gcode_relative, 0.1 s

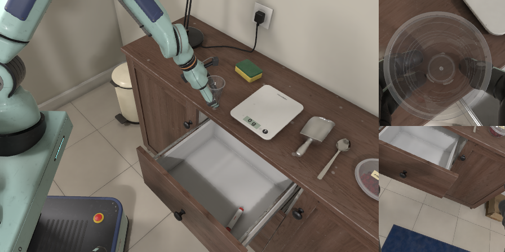R 505 -270 442, 54 60 -59, 83 -50 25, 152, tips 0 -92 177, 15 90 178, -15 90 178. L 664 364 254, 46 10 -88, 22 -98 0, 43, tips 0 33 177, 15 -33 178, -15 -32 178. Camera 600 -370 967, -2 64 -77, 100 3 0

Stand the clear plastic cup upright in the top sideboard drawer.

T2 G91 G1 X0.1 Y-1.1 Z2.9 A0.0 B0.0 C0.0 S27.2
T2 M100 (index) 0.0 1.4 -0.4
T2 M100 (middle) 0.0 1.0 -0.4
